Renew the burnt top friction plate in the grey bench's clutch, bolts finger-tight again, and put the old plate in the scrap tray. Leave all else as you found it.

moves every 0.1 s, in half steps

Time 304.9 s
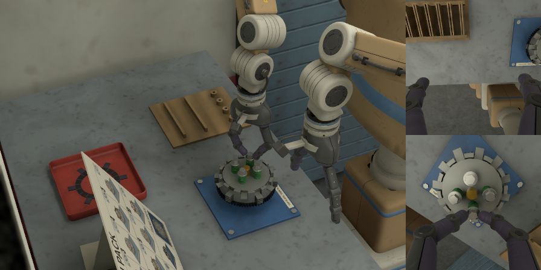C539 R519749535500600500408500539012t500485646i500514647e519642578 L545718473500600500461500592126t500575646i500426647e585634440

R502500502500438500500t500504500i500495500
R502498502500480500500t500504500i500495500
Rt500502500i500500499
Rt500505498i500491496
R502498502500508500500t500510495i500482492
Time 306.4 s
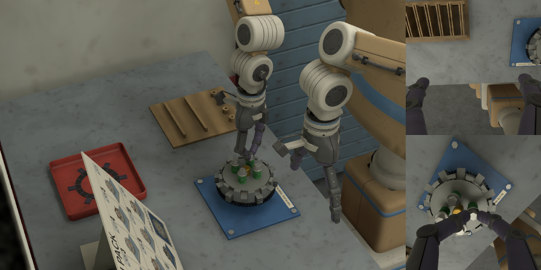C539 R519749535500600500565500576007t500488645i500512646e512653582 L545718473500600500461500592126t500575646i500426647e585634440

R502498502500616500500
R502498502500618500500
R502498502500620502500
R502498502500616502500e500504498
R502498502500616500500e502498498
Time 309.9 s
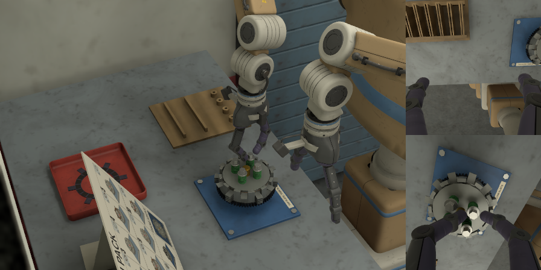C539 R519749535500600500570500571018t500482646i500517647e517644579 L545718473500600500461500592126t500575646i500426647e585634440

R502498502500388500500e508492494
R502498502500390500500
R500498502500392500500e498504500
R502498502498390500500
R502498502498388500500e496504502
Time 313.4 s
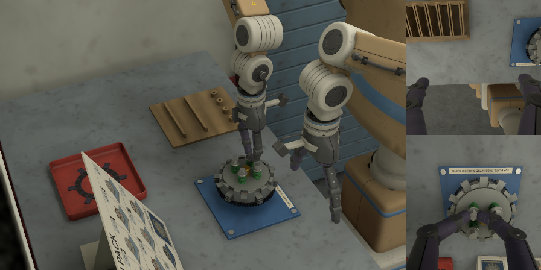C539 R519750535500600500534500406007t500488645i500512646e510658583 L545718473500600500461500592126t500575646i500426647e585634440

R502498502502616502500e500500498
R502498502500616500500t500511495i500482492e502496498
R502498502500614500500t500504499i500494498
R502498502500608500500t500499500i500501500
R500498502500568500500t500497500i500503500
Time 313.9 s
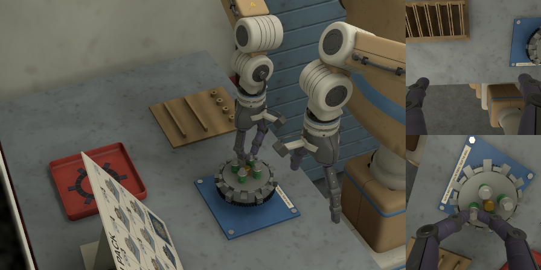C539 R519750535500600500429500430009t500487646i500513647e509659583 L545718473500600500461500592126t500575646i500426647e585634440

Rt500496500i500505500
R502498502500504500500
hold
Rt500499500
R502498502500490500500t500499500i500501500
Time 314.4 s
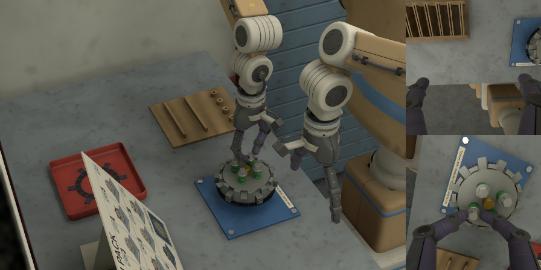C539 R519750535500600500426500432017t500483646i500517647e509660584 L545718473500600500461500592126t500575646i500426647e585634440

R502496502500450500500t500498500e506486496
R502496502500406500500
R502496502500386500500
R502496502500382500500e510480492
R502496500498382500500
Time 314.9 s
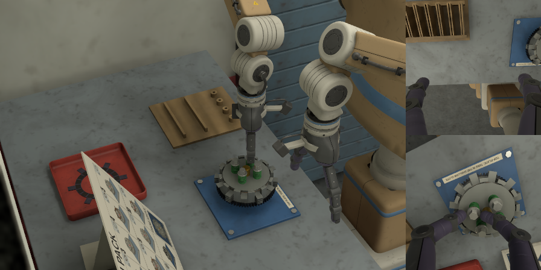C539 R519749535500600500509500400019t500482646i500518647e511656582 L545718473500600500461500592126t500575646i500426647e585634440

R502496502498380500500
R502498502500382500500e510480494
R502498502500382500500
R502496502500384500500
R502496502500382500500e512480493
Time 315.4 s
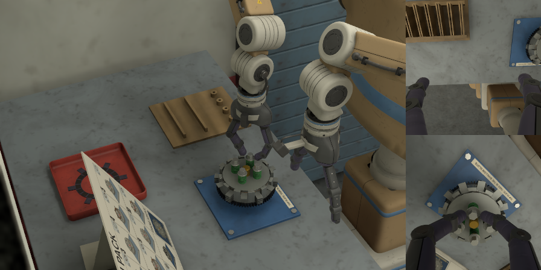C539 R519749535500600500594500465019t500482646i500518647e513650581 L545718473500600500461500592126t500575646i500426647e585634440

R500498502498382500500
R500498502498380500500
R502498502500382500500e515480489
R502496502500382500500
R502496502500384500500
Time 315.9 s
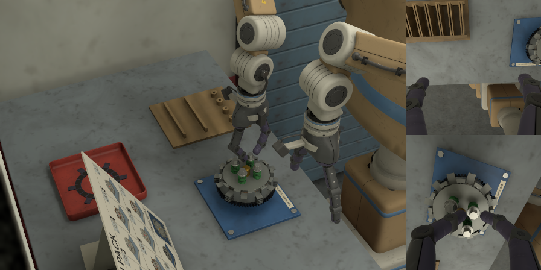C539 R519749535500600500571500570019t500482646i500518647e517645579 L545718473500600500461500592126t500575646i500426647e585634440

R502498502498382500500
R502498502498384500500e504496496
R502498502500382500500e496506500
R502498502500384500500
R502498502498382500500e498502500
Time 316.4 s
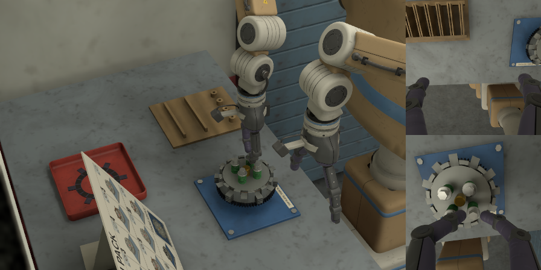C539 R519749535500600501469500595019t500482646i500518647e518643578 L545718473500600500461500592126t500575646i500426647e585634440

R502496502498384500500
R502498502500384500500t500505500i500495500e498504500
R502498502500382500500
R500500502498392500500i500495500e496506502
R500498502498430500500t500505500i500495500
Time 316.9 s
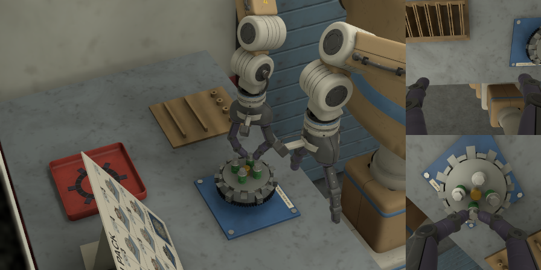C539 R519750535500600500404500528011t500486646i500514647e518643578 L545718473500600500461500592126t500575646i500426647e585634440

R502498502i500494500
Rt500502499i500496498
R502498502500500500500t500508496i500487494
Rt500513493i500479489
R502498502500508500500t500515493i500477488
R502498502500550500500t500515493i500476488
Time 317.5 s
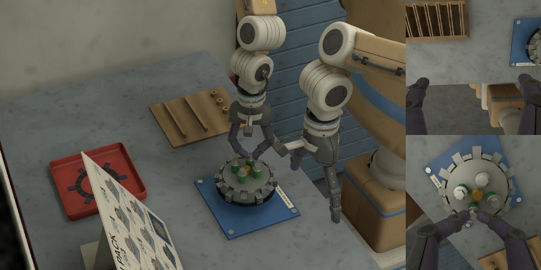C539 R519750535500600500402500519007t500488645i500512647e518643578 L545718473500600500461500592126t500575646i500426647e585634440

R502498502500594500500
R502498502500614500500
R502498502500620500500
R502498502500620500500
R502498502500616500500
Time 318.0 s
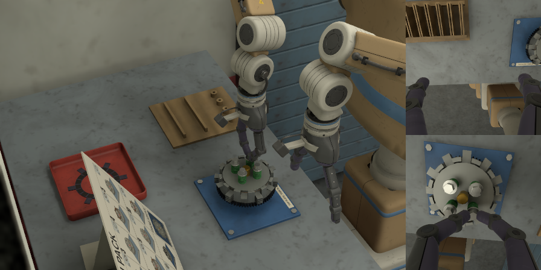C539 R519750535500600500465500594007t500488645i500511647e514649581 L545718473500600500461500592126t500575646i500426647e586634440

R502498502500616500500
R502498500500618500500
R502498500500618500500
R502498502500618500500e490518506
R502498502500618500500
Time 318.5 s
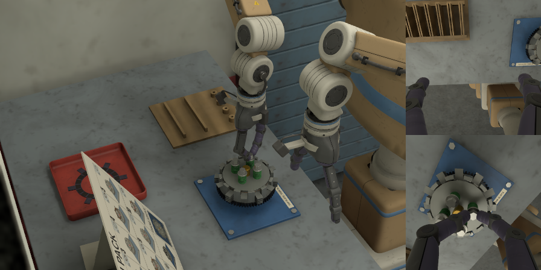C539 R519750535500600500561500579007t500488645i500511647e511655582 L545718473500600500461500592126t500575646i500426647e586634440

R502498502500616500500
R502498502500620500500
R502498502500618502500e498506500
R502498502500618502500e502496498
R502498502500618500500e500502498
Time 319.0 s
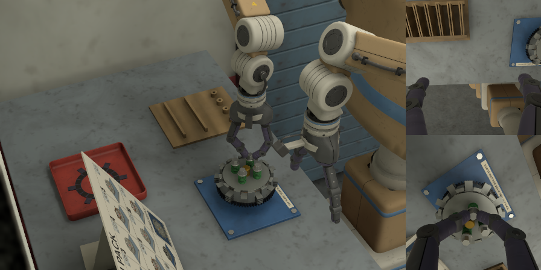C539 R519750535500600500595500470007t500488645i500511647e510658583 L545718473500600500461500592126t500575646i500426647e586634440

R502498502500618500500e500498500
R502498502500618500500
R502498502502618500500e500504498
R502498502502616500500e502500496
R502498502500618500500e500500500
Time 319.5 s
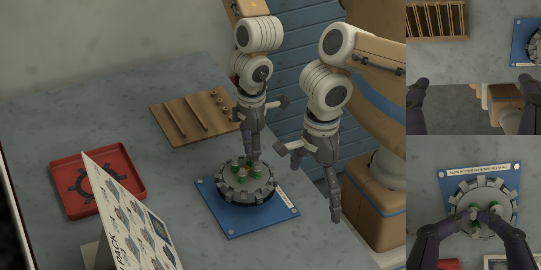C539 R519750535500600500514500401007t500488645i500511647e510658583 L545718473500600500461500592126t500575646i500426647e586634440

R502498502500620500500t500511495i500482491e502500496
R502498502502618500500t500504499i500494498
R502498502500608500500t500499500i500501500
R502498502500564500500t500497500i500503500
R502498502500522500500t500495500i500505500
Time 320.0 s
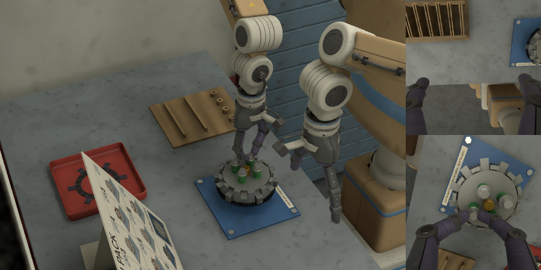C539 R519750535500600500427500431010t500486646i500513647e509660583 L545718473500600500461500592126t500575646i500426647e585634440

R502498502
Rt500498500i500504500
R502498502500490500500t500499500i500502500
R502498502500450500500e506484496
R502496502500406500500
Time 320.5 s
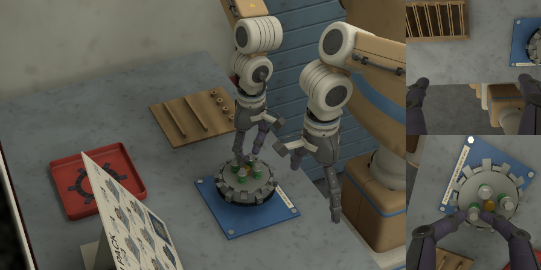C539 R519750535500600500432500427018t500483646i500518647e509659583 L545718473500600500461500592126t500575646i500426647e585634440

R502496502500386500500
R502496502498384500500
R500496502498382500500e508482496
R500496502500382500500
R502496502500382500500
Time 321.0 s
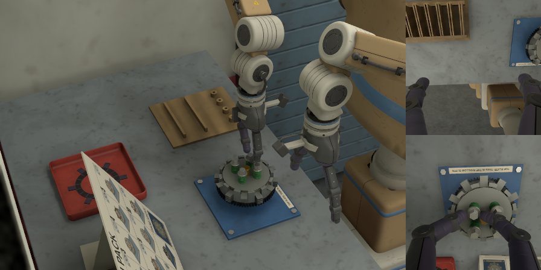C539 R519750535500600500543500410019t500482646i500518647e511654582 L545718473500600500461500592126t500575646i500426647e585634440

R502498502500384500500e512480491
R502498500500384500500
R502496502498384500500
R502496502498384500500e512480493
R502498502500382500500
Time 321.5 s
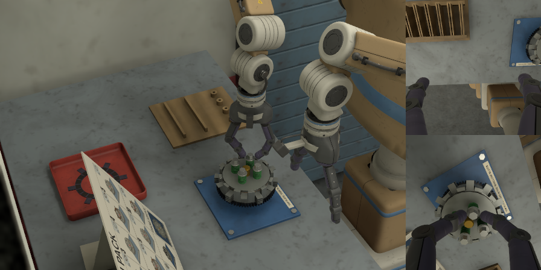C539 R519750535500600500600500498019t500482646i500518647e514648581 L545718473500600500461500592126t500575646i500426647e585634440

R502498502500382500500
R500498502498386500500
R502498502498382500500e517480489
R502496502500382500500e514484491
R502496502500382500500e504496496
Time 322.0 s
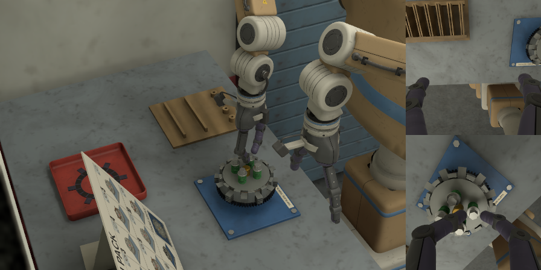C539 R519750535500600500554500584019t500482646i500518647e518643578 L545718473500600500461500592126t500575646i500426647e585634440

R502498502498384500500e498502500
R500498502498380500500e500502500
R502498502500382500500e496506500
R502496502500382500500
R502498502498382500500t500505500i500495500e498504500
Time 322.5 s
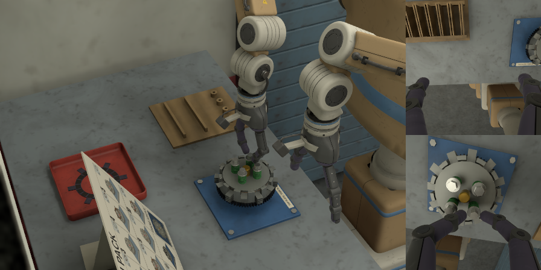C539 R519749535500600500439500579019t500482646i500518647e518643578 L545718473500600500461500592126t500575646i500426647e585634440

R502500502498386500500
R502500502500396500500i500495500e496506500
R502498502500434500500t500505500i500494500
R500498502500478500500t500505500i500499500
Rt500501500i500497499
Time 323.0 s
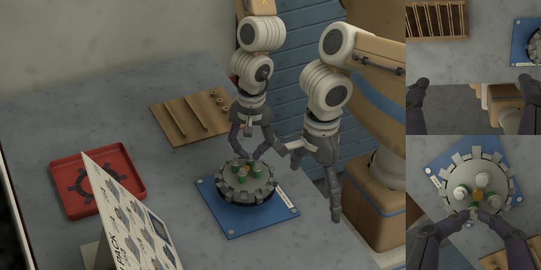C539 R519750535500600500402500518009t500487647i500513647e518644578 L545718473500600500461500592126t500575646i500426647e585634440

Rt500506497i500489495
R500498502500508500500t500512493i500480490
R502498502500546500500t500516492i500476488
R502498502500588500500t500516492
R502498502500608500500
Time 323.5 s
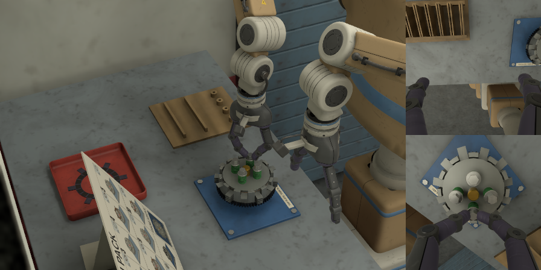C539 R519750535500600500414500550007t500488646i500512646e516645579 L545718473500600500461500592126t500575646i500426647e585634440

R502498502500612500500
R502498502500612500500
R502498502500612500500
R502498502500612500500
R502498502500612500500
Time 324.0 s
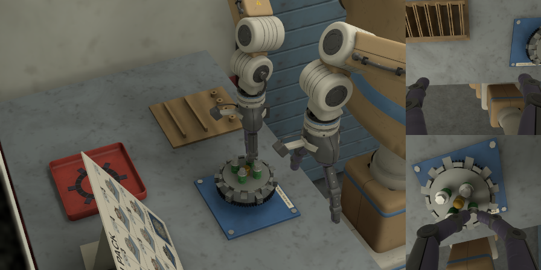C539 R519750535500600500502500600007t500488646i500512646e512652581 L545718473500600500461500592126t500575646i500426647e585634440

R502498502500610500500e492516504
R502498502500610502500
R502498502500610502500
R502498502500612500500
R502498502500614500500
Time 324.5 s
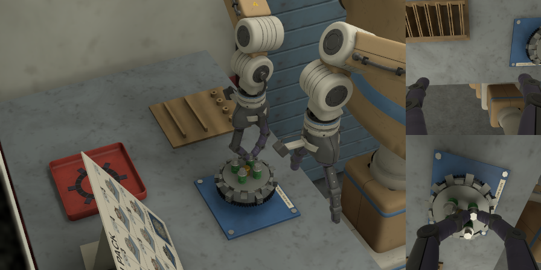C539 R519750535500600500588500548007t500488646i500512646e510657583 L545718473500600500461500592126t500575646i500426647e585634440

R502498502500612500500e494518502
R502498502500608500500e502498498
R502498502500610502500
R502498502500612502500e500502498
R502498502500612500500e502496498
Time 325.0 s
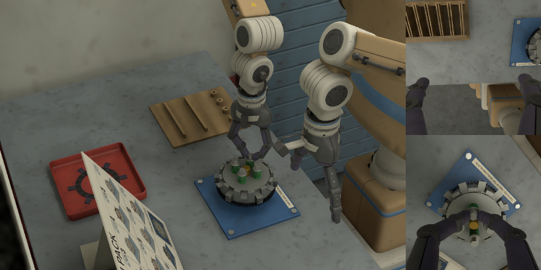C539 R519750535500600500584500446007t500488646i500512646e509658583 L545718473500600500461500592126t500575646i500426647e585634440

R502498502500612500500
R502498502500608500500e500500500
R502498502500610500500
R502498502502610500500t500512495i500482492e500506496
R502498502502602500500t500504499i500494498e504496494
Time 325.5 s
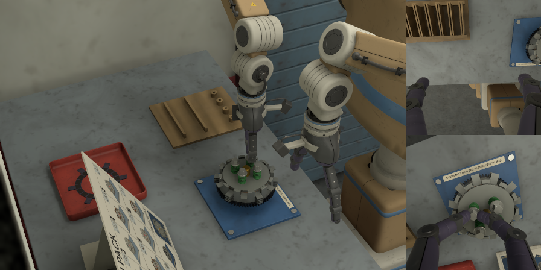C539 R519750535500600500495500400007t500488646i500512647e509659583 L545718473500600500461500592126t500575646i500426647e585634440

R502498502500590500500t500499500i500501500
R502498502500554500500t500497500i500503500
Rt500496500i500505500
hold
Rt500498500
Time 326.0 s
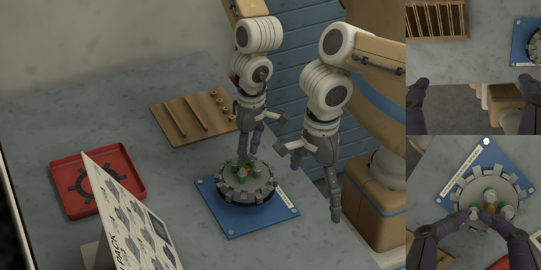C539 R519750535500600500454500411016t500484646i500516647e509659583 L545718473500600500461500592126t500575646i500426647e585634440

R502494502500498500500t500499500
R500480500500486500500t500499500
R498468500500466500500t500499500
R494472498500434500500t500499500e510470500
R492482496500406500500e512472495
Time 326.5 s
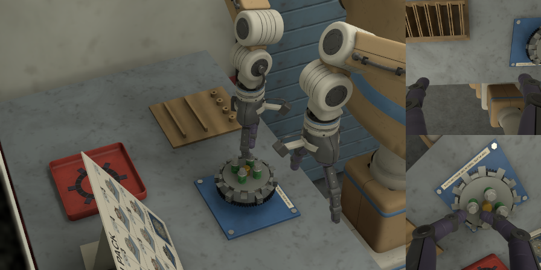C539 R518746535500600500479500402018t500482646i500517647e511654584 L545718473500600500461500592126t500575646i500426647e585634440

R490490496500392500500e510480494
R490496496498388500500e510482494
R490498496498390500500e510482494
R490496496500388500500e511484489
R490496496500388500500e511484489
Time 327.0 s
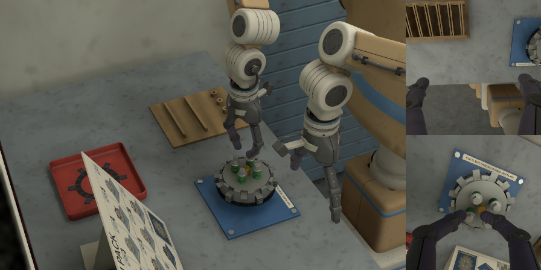C539 R515745533500600500574500433019t500482646i500517647e514649582 L545718473500600500461500592126t500575646i500426647e585634440

R490498496498386500500e512484491
R492500496498386500500e513484489
R492500496498392500500
R490506498500392500500
R490512498500398502500t500505500i500495500
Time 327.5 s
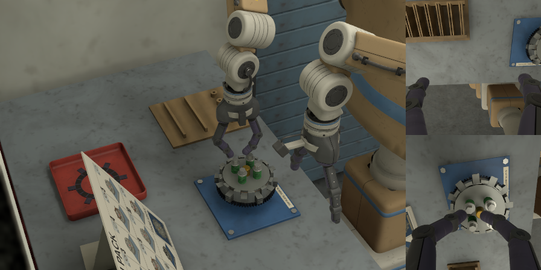C539 R512746532501600500595499532019t500482646i500517647e517645579 L545718473500600500461500592126t500575646i500426647e585634440

R494518498498432502500
R498522500498464500500t500505500i500495500e490524494
R502514502t500505500i500494500e488524499
R502504502t500501500i500494500
Rt500509496i500486494
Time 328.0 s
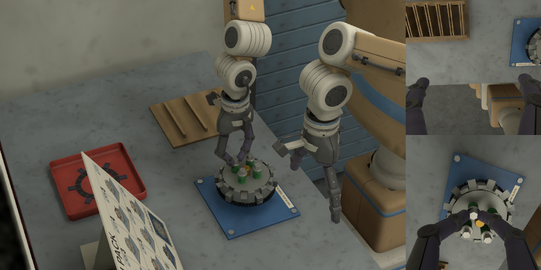C539 R511750531500600500578500562009t500487647i500513648e516648578 L545718473500600500461500592126t500575646i500426647e585634440

R502498502500506500500t500518490i500474485
R500500502500538500500t500526485i500465476
R500498502500574500500i500466478
R502498502500590502500i500464477
R502498502500592502500
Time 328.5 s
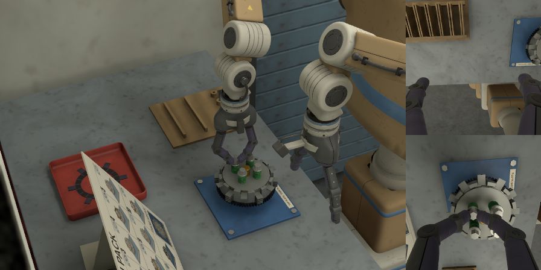C539 R511750531500600500598500520006t500489645i500512647e514651579 L545718473500600500461500592126t500575646i500426647e585634440

R502498502500592500500e492516502
R502498502500586500500
R502498502500554502500
hold
hold
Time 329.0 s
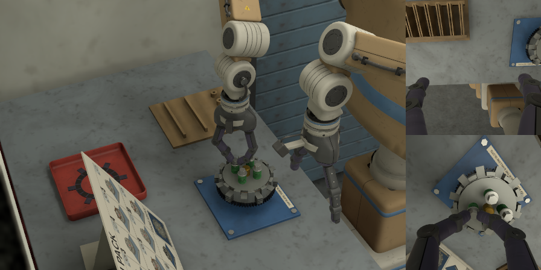C539 R511750531500600500593500463006t500489645i500511647e512654580 L545718473500600500461500592126t500575646i500426647e585634440

hold
R502498502500520502500
R502498502500538502500
R502498502500544500500
R502498502500542500500
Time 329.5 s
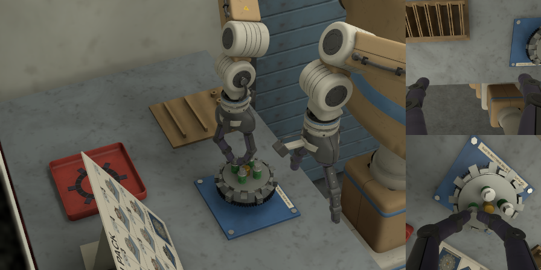C539 R511750531501600500582499443006t500489645i500511647e512655580 L545718473500600500461500592126t500575646i500426647e585634440

R502498502500526502500
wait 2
R502496502t500519491i500472484
Rt500507498i500490496
Rt500499500i500501500
R504492502t500497500i500503500
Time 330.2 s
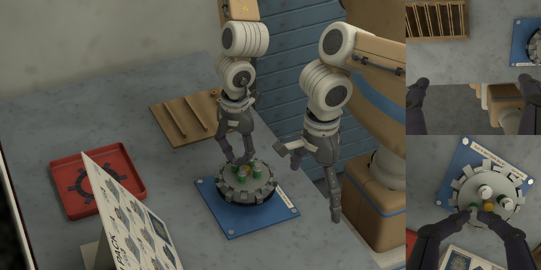C539 R511750531500600500575500434008t500487646i500512647e511656581 L545718473500600500461500592126t500575646i500426647e585634440

R506478502500492500500t500495499i500505500
R512464497500476500500t500495499i500506499
R524472493500446500500i500504500
R533486488500416500500t500498501e521474479
R537494486500404500500
